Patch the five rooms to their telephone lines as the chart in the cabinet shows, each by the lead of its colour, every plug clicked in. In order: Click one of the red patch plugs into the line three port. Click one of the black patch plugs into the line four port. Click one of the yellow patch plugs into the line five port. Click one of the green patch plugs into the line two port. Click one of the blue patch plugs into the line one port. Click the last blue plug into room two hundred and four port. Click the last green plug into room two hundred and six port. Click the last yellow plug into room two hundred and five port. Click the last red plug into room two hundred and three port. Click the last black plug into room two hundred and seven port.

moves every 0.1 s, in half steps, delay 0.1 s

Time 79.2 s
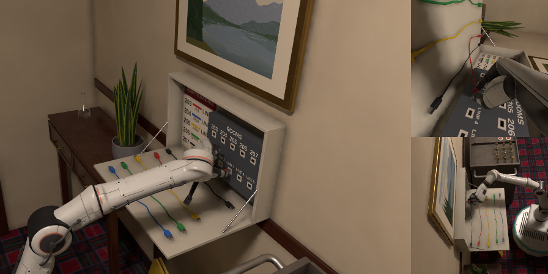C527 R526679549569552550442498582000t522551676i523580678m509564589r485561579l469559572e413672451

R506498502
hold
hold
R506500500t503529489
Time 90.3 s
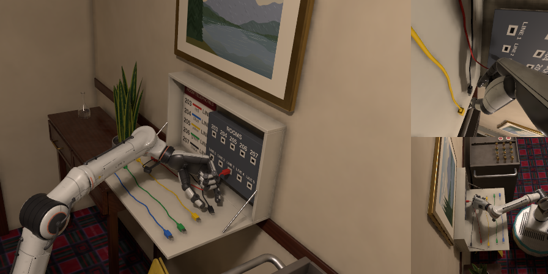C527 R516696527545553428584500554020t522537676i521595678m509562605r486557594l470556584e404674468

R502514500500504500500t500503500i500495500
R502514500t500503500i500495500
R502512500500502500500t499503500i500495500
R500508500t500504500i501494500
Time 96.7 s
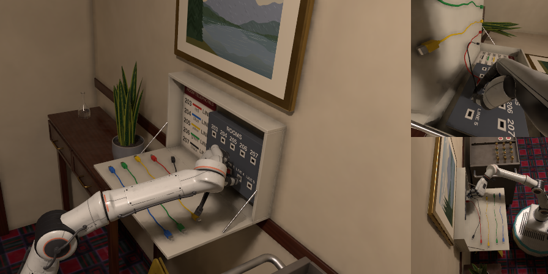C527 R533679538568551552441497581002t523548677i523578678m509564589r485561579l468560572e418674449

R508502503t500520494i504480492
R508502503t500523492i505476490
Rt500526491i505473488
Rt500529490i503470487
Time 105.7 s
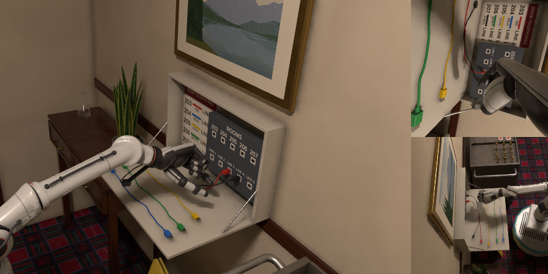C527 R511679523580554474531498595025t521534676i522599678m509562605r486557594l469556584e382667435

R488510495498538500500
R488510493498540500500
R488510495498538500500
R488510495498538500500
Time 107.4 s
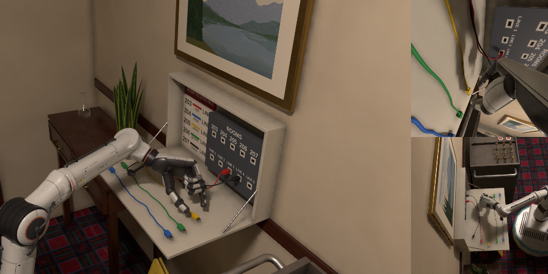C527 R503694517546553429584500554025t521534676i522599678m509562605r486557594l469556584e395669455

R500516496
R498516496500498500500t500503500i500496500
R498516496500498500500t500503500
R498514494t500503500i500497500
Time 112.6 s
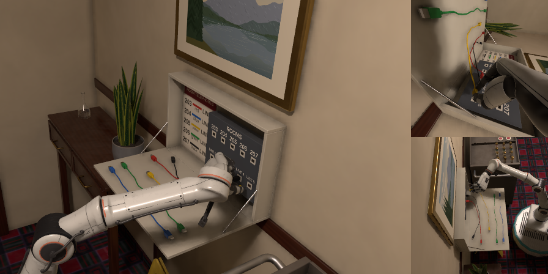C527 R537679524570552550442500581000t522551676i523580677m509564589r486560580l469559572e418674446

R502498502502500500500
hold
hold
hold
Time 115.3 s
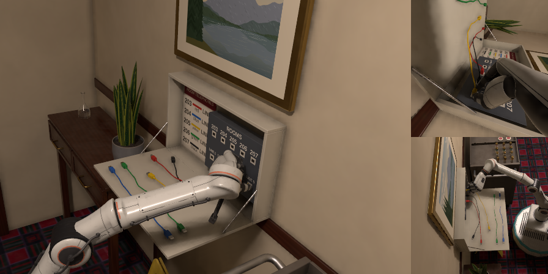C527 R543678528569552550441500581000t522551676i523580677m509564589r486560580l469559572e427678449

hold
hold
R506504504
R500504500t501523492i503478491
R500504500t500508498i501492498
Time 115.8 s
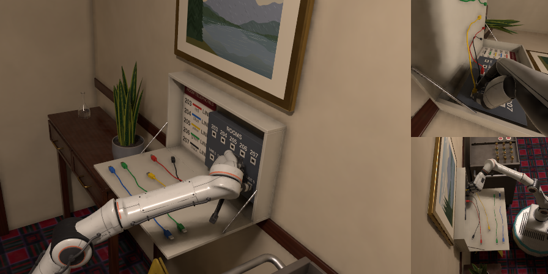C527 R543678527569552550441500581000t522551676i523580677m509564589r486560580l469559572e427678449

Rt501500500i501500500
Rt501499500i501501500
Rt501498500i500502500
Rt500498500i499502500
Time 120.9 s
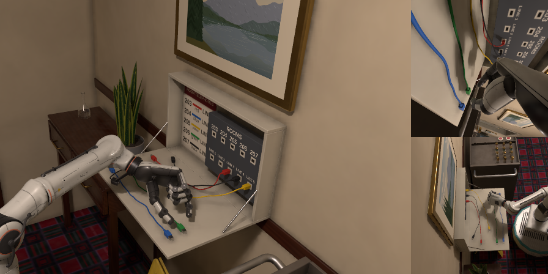C527 R492694503546553429584500554025t521534676i522598678m509562606r486557594l470556585e385667439

hold
hold
R498504496t500505500i500496500
R498512496
R500516496500498500500i500496500
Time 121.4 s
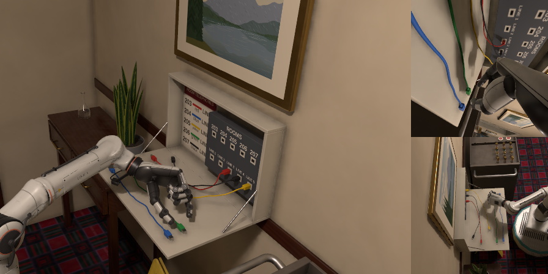C527 R492695503546553429584500554024t521535676i522598678m509562606r486557594l470556585e385667439

R500516496t500504500i500495500
R500514496500498500500
R498514498t500503500i500495500
R498512496502498498500t500504500i500495500
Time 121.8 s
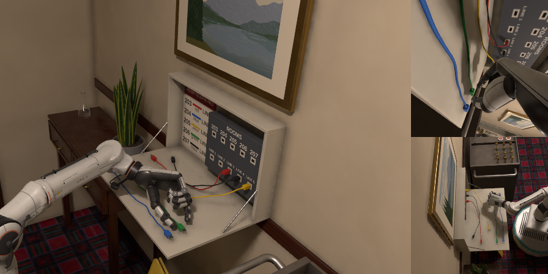C527 R492699503547553429583500555015t522541676i522592678m509562605r486557594l470556585e385667438

R500510496i500495500
R500508496t500504500i500495500
R500506498t499504500i500495500
Ri500495500
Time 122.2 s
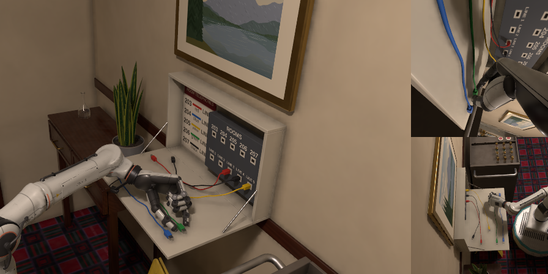C527 R492701502548553430583499556007t522545676i522586678m509562605r486557594l470556585e384667437

Rt500504500i501494500
R500490498t500504500i500494500
R500480498t500501500i500499500
R498470498t501511497i502488496m500500498r500500498l501500498
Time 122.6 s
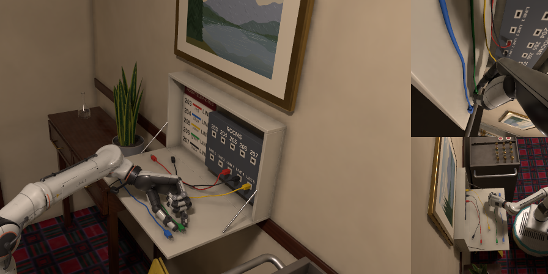C527 R493701502548553430583499556002t521548677i523582679m509562605r486557594l470556585e384667437

R498466498t502523492i504477490m500499495r500500496l501500496
R500468498t504532488i506469486
R500476498m500500495r500500496l501501496
R500488498t504532488i506470487m500500495r500500496l501501496
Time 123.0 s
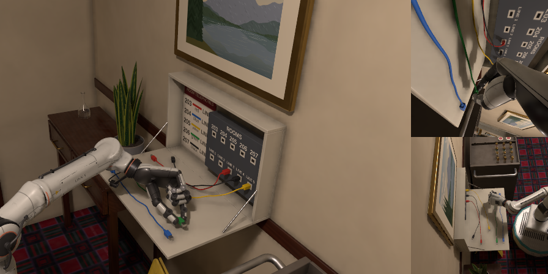C527 R492694502548553430583499556000t521549676i523579678m509561601r486557590l470556581e384667437

Rr500500496
R500498498m500500496r499501496l500501497
Ri506469486m500500496r499501496l500501497
R500496498
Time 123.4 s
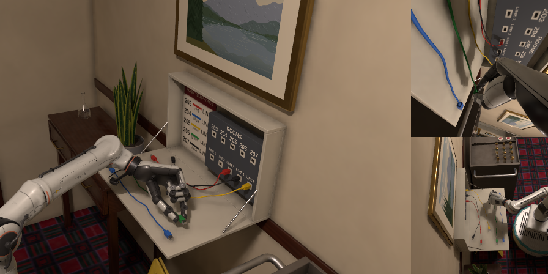C527 R492693502548553430583499556000t521550676i523579678m509562596r486557585l470557577e384667438

R500484500500498500500m500500496r500501496l500501497
R500470502500496500500m500501496l500501497
R501462510500490500500
R503462518502482500500m500501497r500502499l500501499
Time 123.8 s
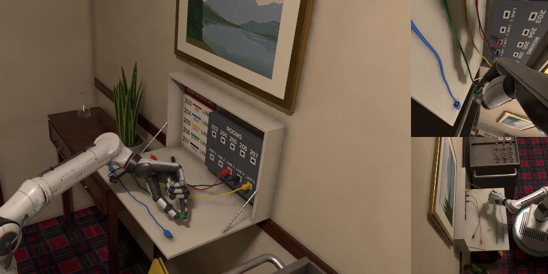C527 R492689503549553431582499557000t521550676i523579678m509562592r486558581l469559574e384667438

R504470526502474500500
R504480532500468500500
R505486535500464498500m500501499r499502499
R507486535502462498500
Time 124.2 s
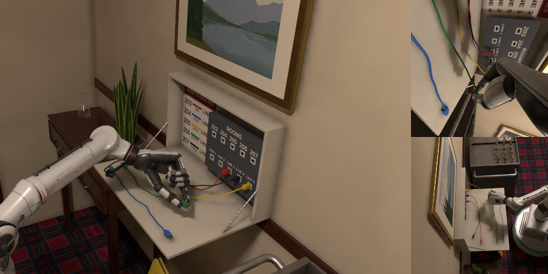C527 R494683510560553440570500571000t521550676i523579678m509563589r486560580l469560573e383667435

R505484535502462500500
R505486535502462500500
R507486535502462500500
R509486535502462500500
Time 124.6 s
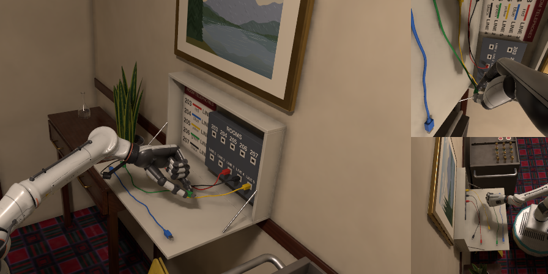C527 R496680519574552459549500587001t521550676i523579678m509564589r485561580l469560572e380667431

R509486535504462500500
R509488535504462500500
R509490535502462500500
R511494535502462500500
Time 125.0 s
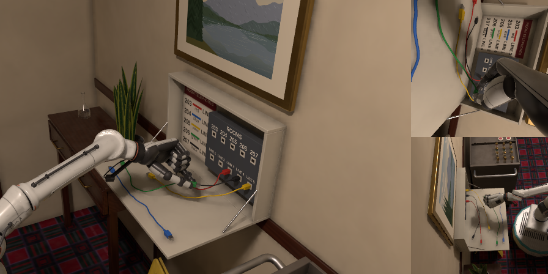C527 R499677528583553481523500597001t521550676i523579678m509564589r485561580l469560572e378667430

R512496533502462500500
R514498533502462500500
R513496535502462500500
R515498535502462500500
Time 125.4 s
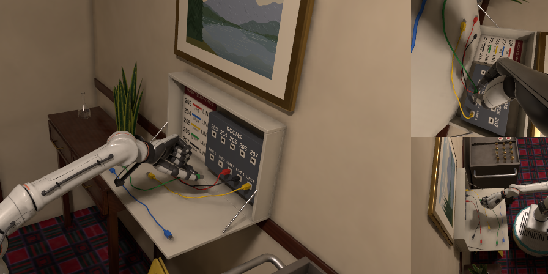C527 R501676537585552504495500600001t521550676i523579678m509564589r485561580l469560572e379667433

R515496535502464500500
R515498535502464500500
R515498535502464500500
R520502532502464500500
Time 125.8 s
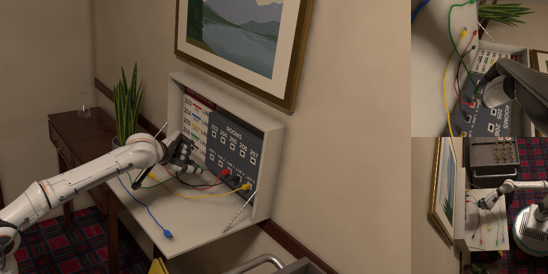C527 R504676548580552529465500594001t521550676i523579678m509564589r485561580l469560572e389667441

R530506528502468500500
R538512525502474500500
R541514521502482502500
R539514517502490502500
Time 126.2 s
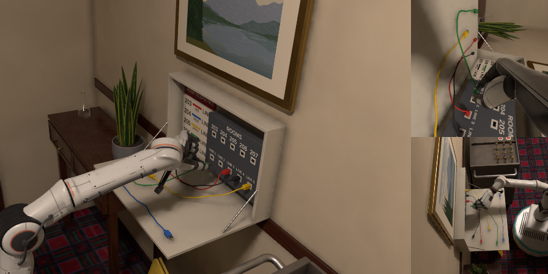C527 R511678555572552546446500584001t521550676i523579678m509564589r485561580l469560572e402669449

R527508510502494500500
R515502507
R508498503500500498500
hold
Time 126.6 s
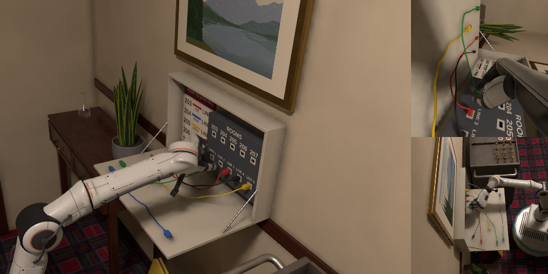C527 R516679558570552549443499582001t521550676i523579678m509564589r485561580l469560572e407670451

hold
hold
Rt506532487i506470486
hold
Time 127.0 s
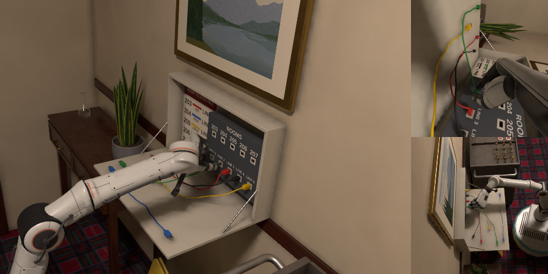C527 R516679558570552549443500582001t521550676i523579678m509564589r485561580l469560572e407670451

R498496496
hold
hold
R498498498
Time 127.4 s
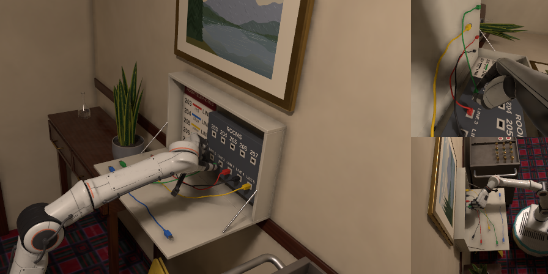C527 R516679558570552549443500582000t521550676i523580678m509564589r485561580l469560572e407670451

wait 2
R500498500
R504500502
R506500502
R506498502
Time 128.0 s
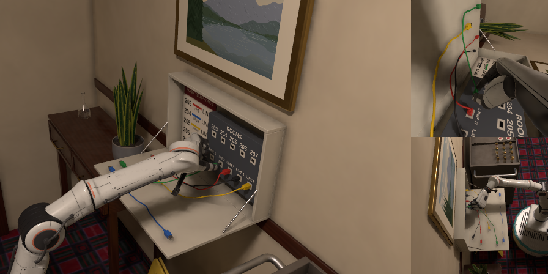C527 R517680559570552549443500582000t521550676i523580678m509564589r485561580l469560572e407671452

R506496502
R506498504
R506498504
R508498503
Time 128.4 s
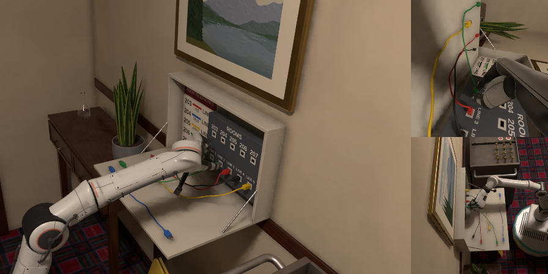C527 R519679560570552549443500582000t522550676i523580678m509564589r485561580l469560572e410671453

Rt504531488
hold
hold
R508500503
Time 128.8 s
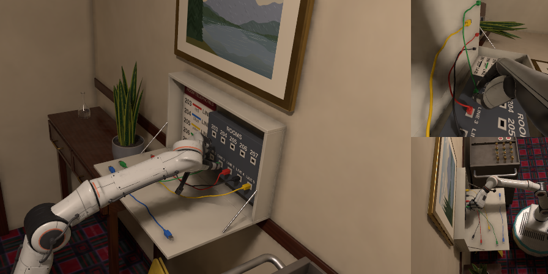C527 R519679560570552549443500582000t522550676i523580678m509564589r485561580l469560572e410672454

R514500505
R517500507
R517502507
R514502505
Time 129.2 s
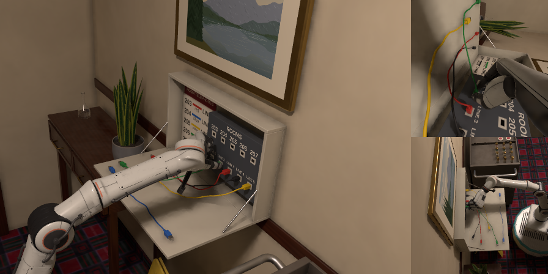C527 R521679561570552549443499582000t523550676i523579678m509564589r485561580l469560572e413673455

hold
hold
R506502500
R502502498t501524492i504477491
R502502498t500508498i501492498
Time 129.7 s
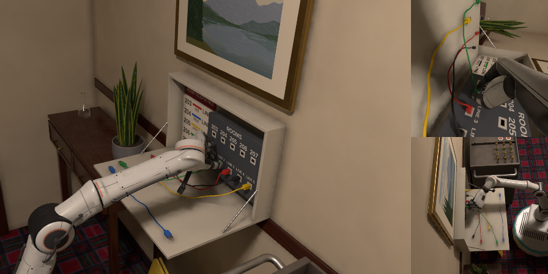C527 R521679561570552549443500582000t522550676i523580678m509564589r485561580l469560572e412672455

Rt500499500i500501500
Rt501499500
Rt501498500i500501500
Rt501498500i500501500
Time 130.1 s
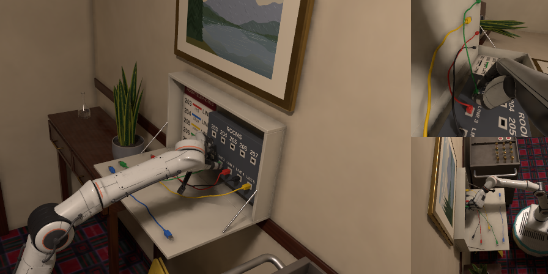C527 R521679561570552549443500582004t523548677i523582678m509564589r485561580l469560572e412672455

Rt500495500i499506500m500499502r500499502l500499502
R498498496t499494500i499509499m500496506r500500505l500500504
Rt499496500m500500508r500499506l500498505
Rt499499500i499504500m500497508r501495506l501497508
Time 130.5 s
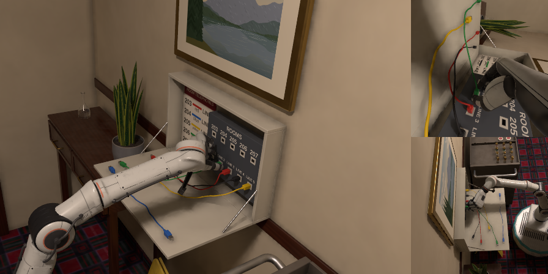C527 R521680561570552549443500582011t522543677i522589678m509562593r486561583l468559575e412673455

R496496498m499500509r500496506
R490490493i500499500m499500507r500498506l501500504
R483484487i500498500m499502505r500501505l501500502
R476476478m500500503r500500503l501500502
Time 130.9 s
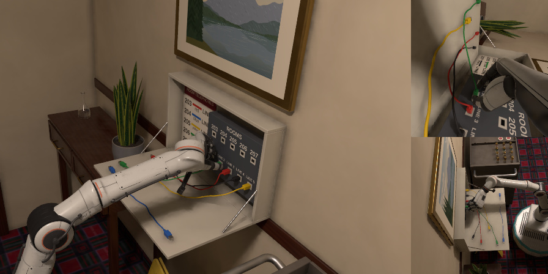C527 R520679561570552549443500582012t522543677i522591678m509561602r486557591l469557582e412672454

R474472472m500500503r500500502
R482474467m500500502l500499501
R495482462500502502500
R511494459498502502500
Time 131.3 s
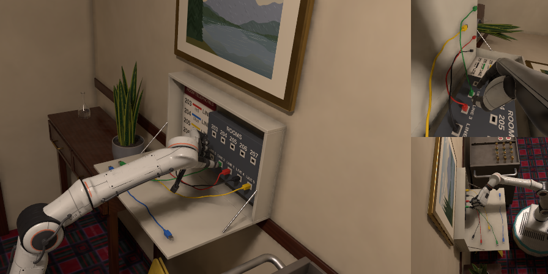C527 R516674555570552549443499582012t522543677i522590678m509562605r486557593l469556584e407670451

R523504458498504502500i501500500m499500500
R527514466
R526518478
R521522492
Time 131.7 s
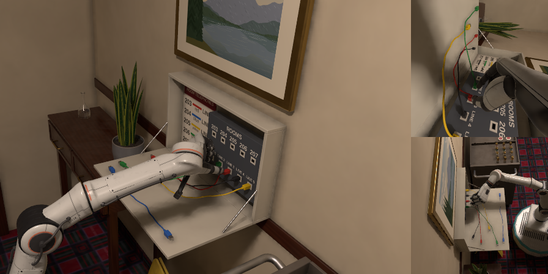C527 R521676546571553547444499583012t522543677i523590678m508562605r486557593l469555584e408670449

R514522499
R508516501
R504510500
hold
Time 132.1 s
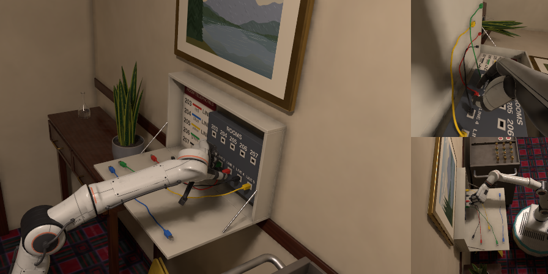C527 R524680547570553547445499583012t522543677i523590678m508562605r486557593l469555584e409671450

hold
R498498498m499500500
hold
Rt500502500i501497500
Rt500505500i501495500
Ri501495500
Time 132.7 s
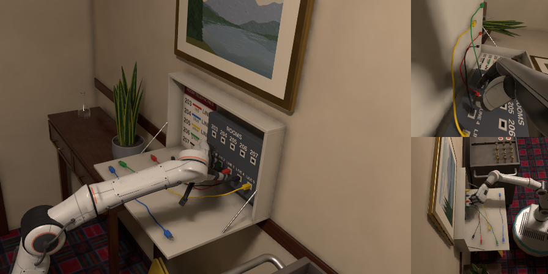C527 R524681547571553547445500583010t522544677i524589678m507562605r486557593l469555584e409671450

Rt500504500i501495500m499500500
Rt500504500i501495500
Rt499504500i500495500
Rt499504500i500495500
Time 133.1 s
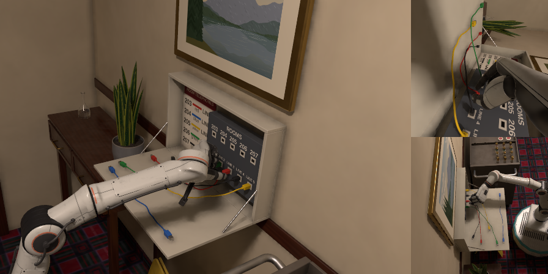C527 R524681547571553547445500583003t522549677i525583679m506562605r486557593l469555584e409671450

Rt500504500i500495500
Rt500504500i500495500m501500500
Rt500505500i500494500
Rt500501500i500497499
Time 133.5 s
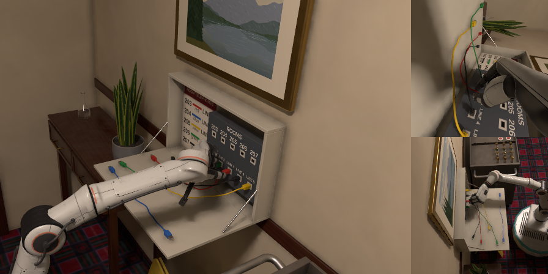C527 R524681547571553547445500583000t521553677i525578679m507562605r486557593l469555584e409671450

Rt501514496i502485495m501500498r500501498l501500499
Rt503527490i504473489m501500495r500500496l501501496
Rt504535486i505465484r500500496
Rm501500495r500500496l501501496
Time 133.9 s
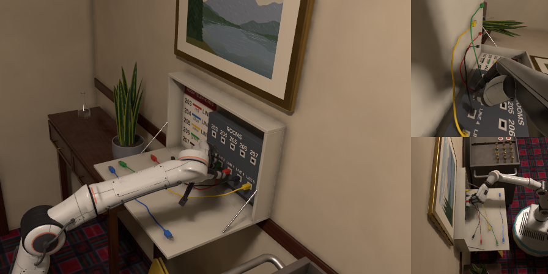C527 R524681547571553547445500583000t520554677i523576679m508562603r486557592l470556583e409671450

R506498502m501500496r500500496l501501497
R512498507m501500496r500501496l501501497
R515498509m500500496r500501496l500501497
R517500509m500500496r500501496l500501497
